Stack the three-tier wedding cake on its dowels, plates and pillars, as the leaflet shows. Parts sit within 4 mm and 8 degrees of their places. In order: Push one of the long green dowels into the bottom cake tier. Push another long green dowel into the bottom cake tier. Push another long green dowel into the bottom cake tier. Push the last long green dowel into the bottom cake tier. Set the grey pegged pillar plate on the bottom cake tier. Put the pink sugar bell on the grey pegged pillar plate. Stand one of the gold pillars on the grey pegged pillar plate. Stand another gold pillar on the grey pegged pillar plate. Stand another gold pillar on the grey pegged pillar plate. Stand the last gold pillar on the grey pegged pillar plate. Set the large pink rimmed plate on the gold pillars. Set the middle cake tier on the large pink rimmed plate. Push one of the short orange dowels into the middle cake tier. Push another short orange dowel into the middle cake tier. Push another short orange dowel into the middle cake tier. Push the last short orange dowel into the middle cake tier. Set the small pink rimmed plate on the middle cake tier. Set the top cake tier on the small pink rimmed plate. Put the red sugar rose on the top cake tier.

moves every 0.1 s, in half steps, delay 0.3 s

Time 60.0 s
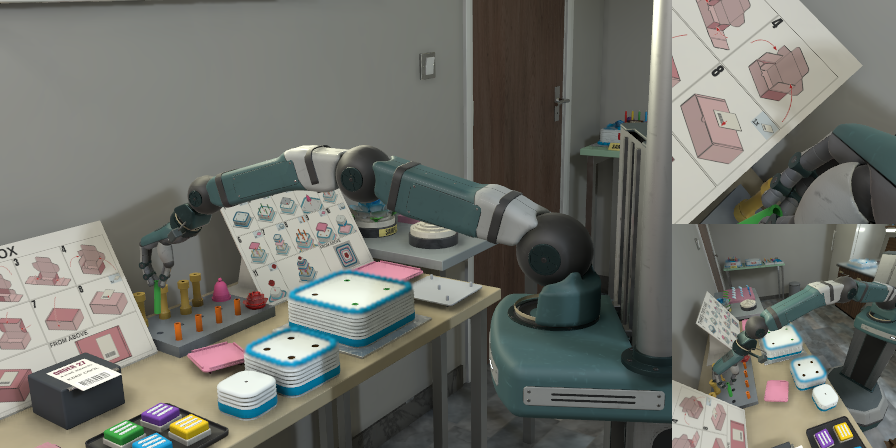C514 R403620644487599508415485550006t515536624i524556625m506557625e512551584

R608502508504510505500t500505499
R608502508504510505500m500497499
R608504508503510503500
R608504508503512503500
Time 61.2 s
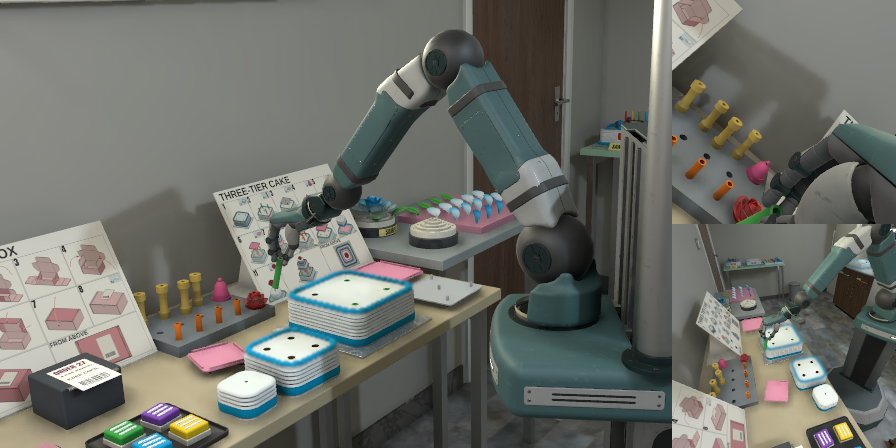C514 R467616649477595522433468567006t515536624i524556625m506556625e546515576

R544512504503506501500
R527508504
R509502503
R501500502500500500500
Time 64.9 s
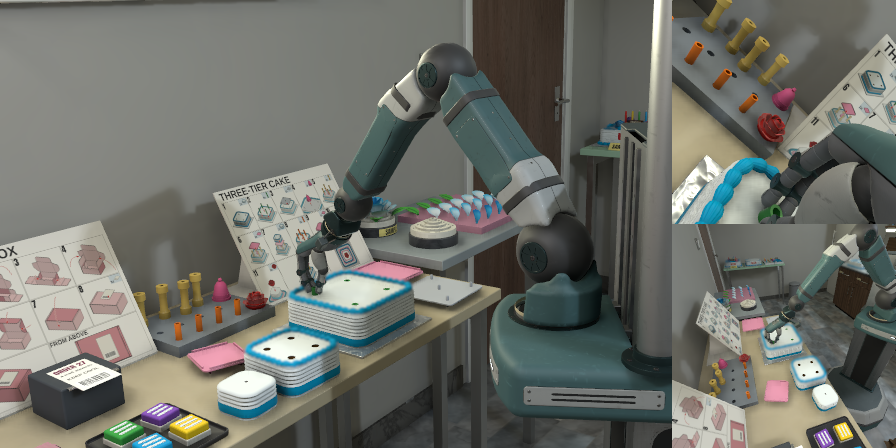C514 R481635654500600508430494571007t515535624i524556625m507557626e544521585

hold
hold
hold
R500480500
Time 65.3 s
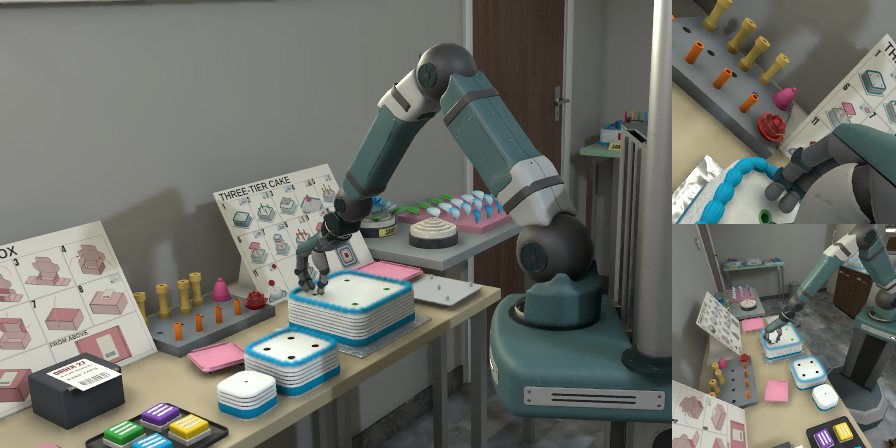C514 R481635654500600508430494571021t515529624i524564625m507565626e544521585

R500462500
R502458499
R500466500
R500480500
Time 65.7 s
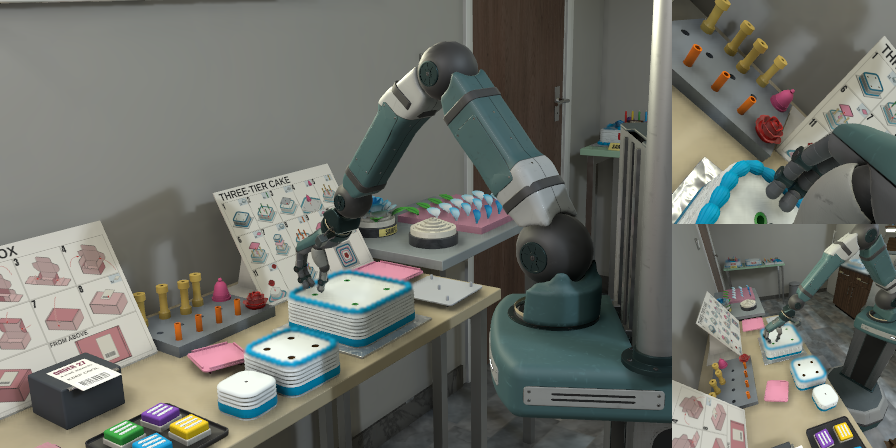C514 R481632654500600508430494571021t515529624i524565625m507565626e544520585

R500494500
hold
hold
hold
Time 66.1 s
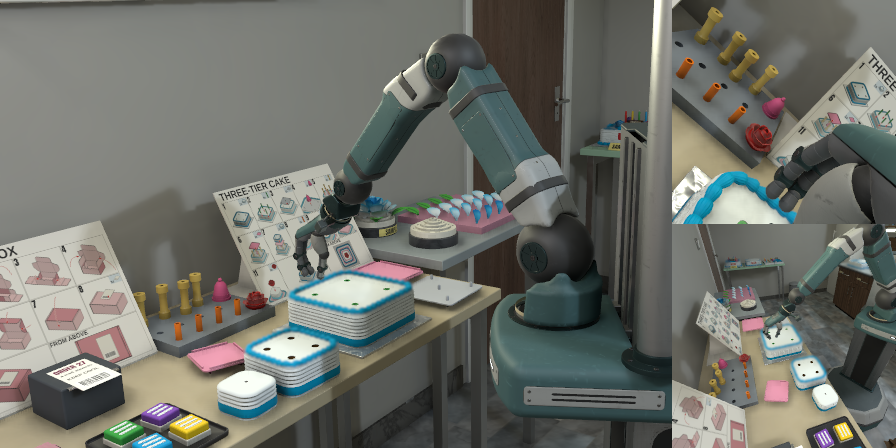C514 R481626654500600508430494571021t515529624i524565625m507565626e547517582

B500500506
B500500516
B500500528
R499498498 B500500539
B500500549
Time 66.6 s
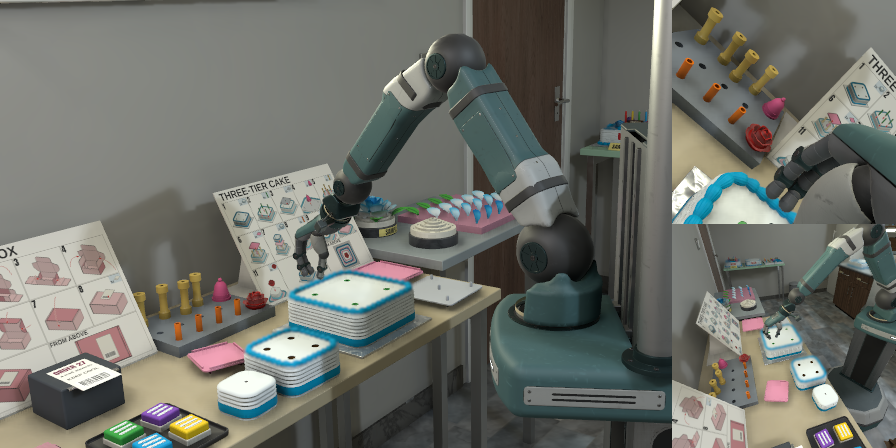C514 R480626654500600508430494571021t515529624i524565625m507565626e547517581

R500500498 B500500557
B500500564
B500500570
B500500574
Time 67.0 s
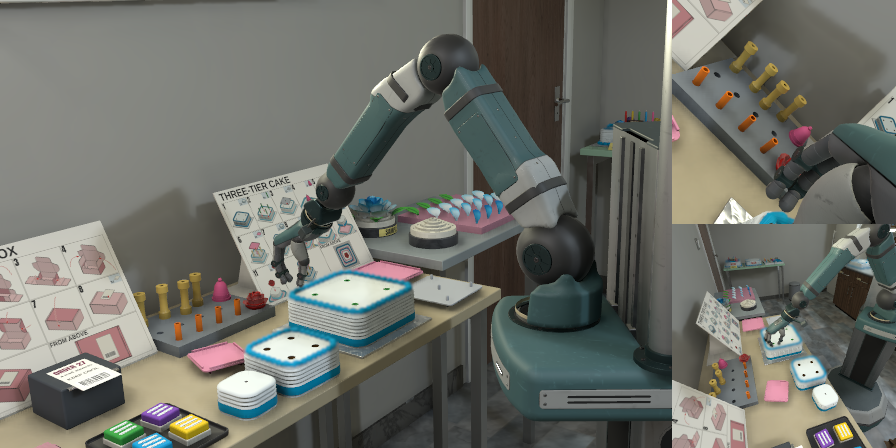C514 R468626640499600508422494562021t515529624i524565625m507565626e542517576

B500500576
R498500498 B500500577
R498500498500498500500 B500500577
B500500575
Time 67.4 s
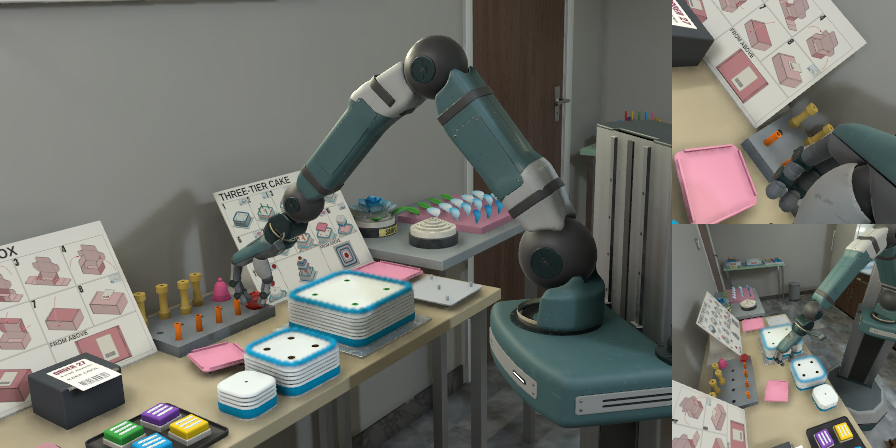C514 R449626607497600507409494542021t515529624i524565625m507565626e535517561

R502500500500500500500 B500500570
B500500564
B500500556
B500500548
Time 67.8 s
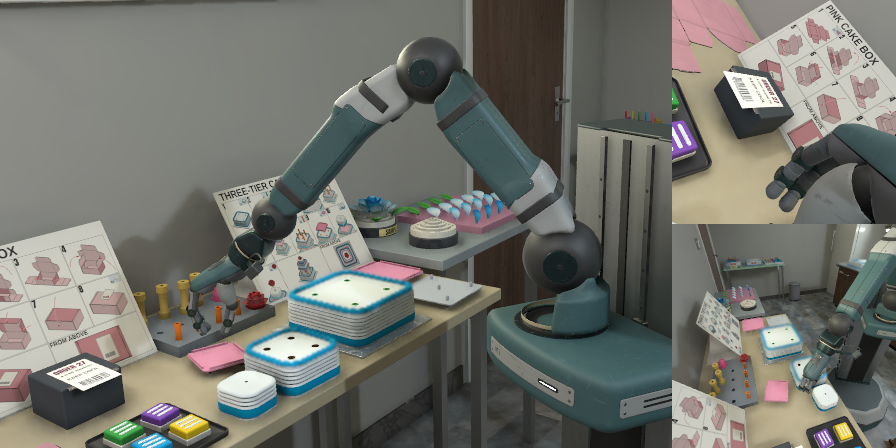C514 R437626571496600507402494519021t515529624i524565625m507565626e532517547

R499500502 B500500539
B500500528
B500500517
R499500502
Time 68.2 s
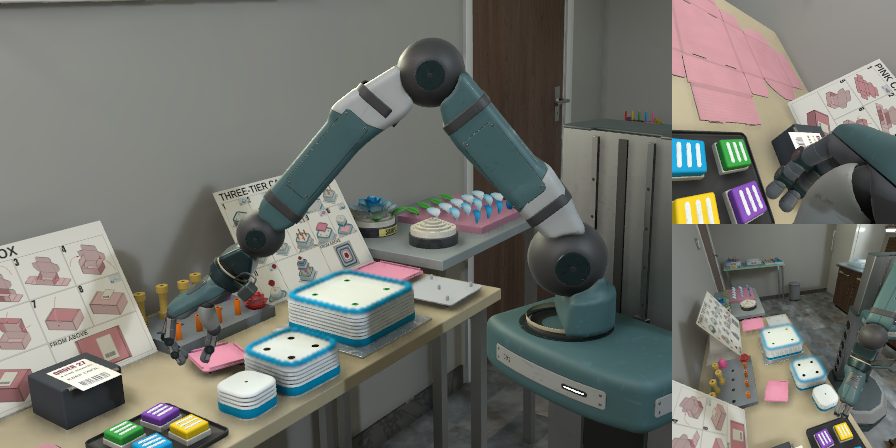C514 R435626545495600506400494503021t515529624i524565625m507565626e532517538

B495500501
B486500501
B477500503
B469500505
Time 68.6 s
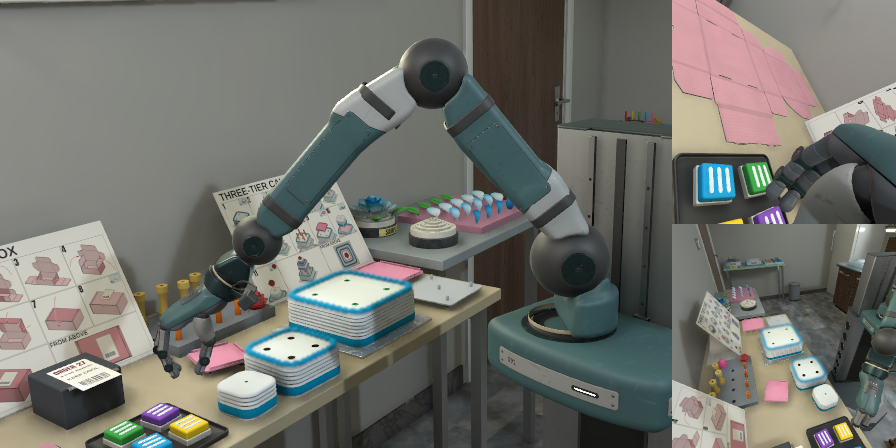C514 R434626539494600506400494499021t515529624i524565625m507565626e532517536

B461500506
R502498501 B454500507
B448500508
B442499509
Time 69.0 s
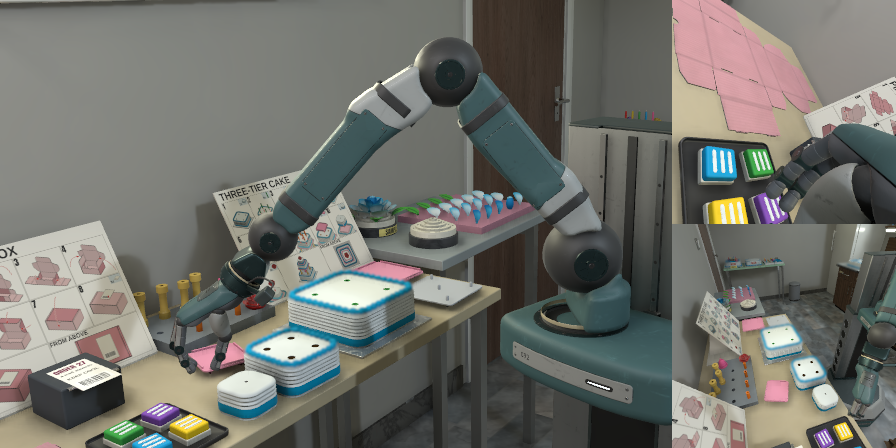C514 R443626544494600506400495498021t515529624i524565625m507565626e543517543

B438499510
B434499508
B432500508
B431500509
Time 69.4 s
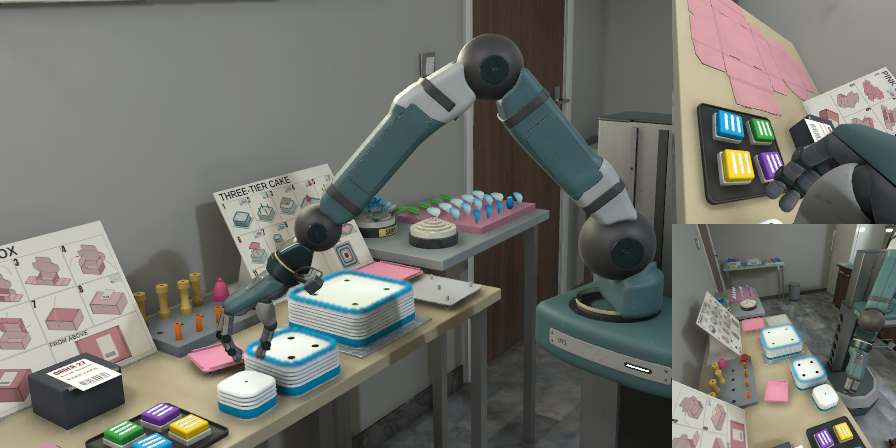C514 R463626554494600506400495495021t515529624i524565625m507565626e564517556

B432499511
B433499511
B435499508
B439500507
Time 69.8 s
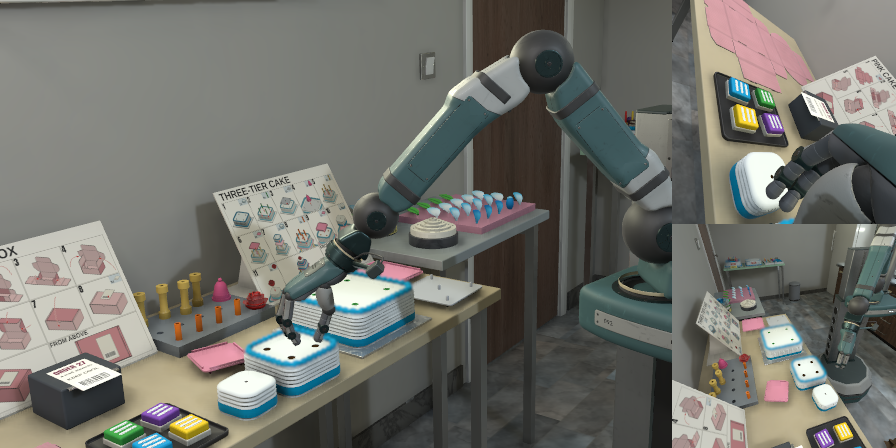C514 R484626567494600506400494493021t515529624i524565625m507565626e581517570

B444500508
B450499508
B457499508
B464500504
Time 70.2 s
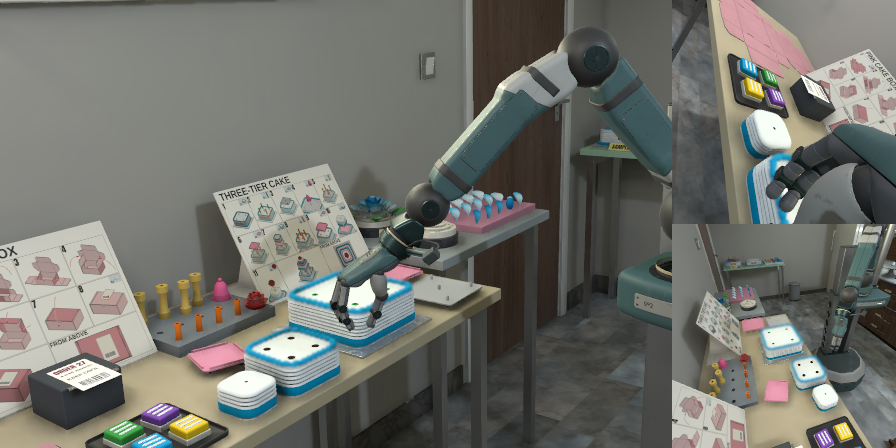C514 R506626581494600505401494490021t515529624i524565625m507565626e604517586

B472500502
B480500502
B489500502
hold
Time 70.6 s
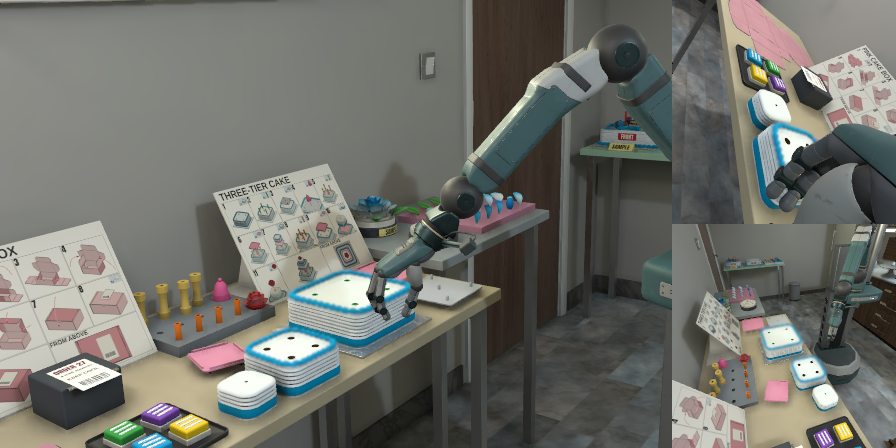C514 R521626591494600505401494488021t515529624i524565625m507565626e619517598

hold
hold
hold
E499500
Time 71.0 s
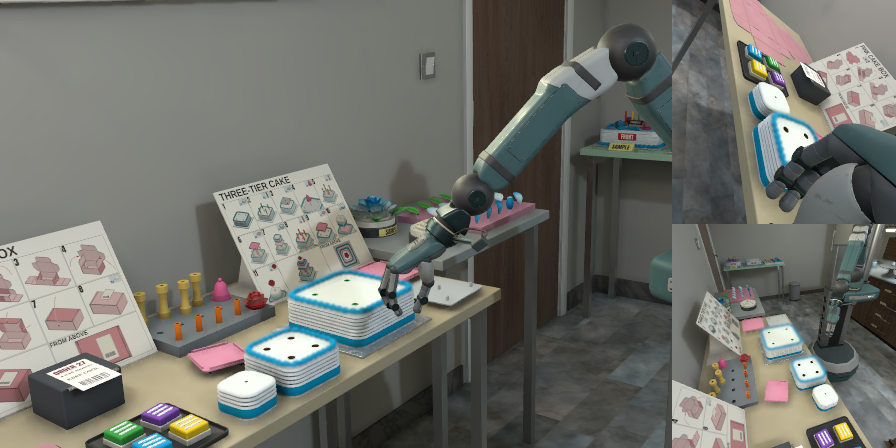C514 R525626594494600505401494487021t515529624i524565625m507565626e623517601

E484500
E456500
E422500
E394500
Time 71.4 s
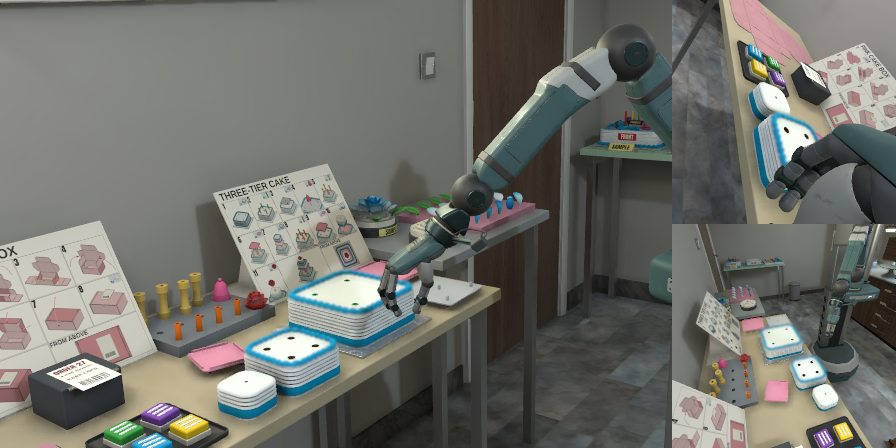C514 R525626594494600505401494487021t515529624i524565625m507565626e623517601

E380500
E382500
E401500
E433500
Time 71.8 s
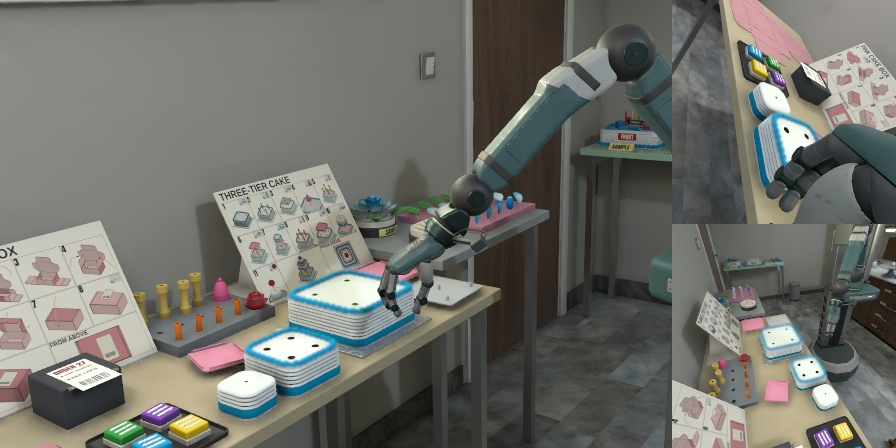C514 R525626594494600505401494487021t515529624i524565625m507565626e623517601

hold
hold
hold
hold
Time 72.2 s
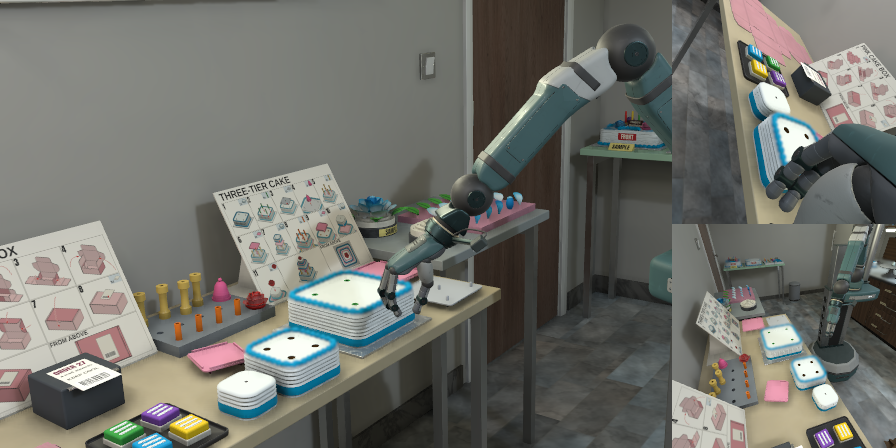C514 R525626594494600505401494487021t515529624i524565625m507565626e623517601

hold
hold
R504500524500504500500t500497500i500502500m500502500
R509500549500510498500t500486500i500514500m500514500
R513500573499516496500t500474500i500526500m500523500
